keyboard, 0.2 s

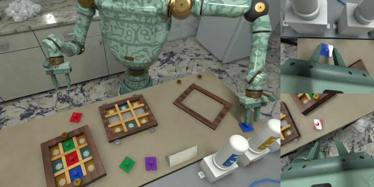R -391 628 613, 5 91 -42, -99 -2 -15, 50. L 546 701 463, 9 83 -54, -98 -1 -18, 38. Base. Camera 761, 1 74 67, 100 -1 0

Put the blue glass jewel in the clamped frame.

L> f10 s1
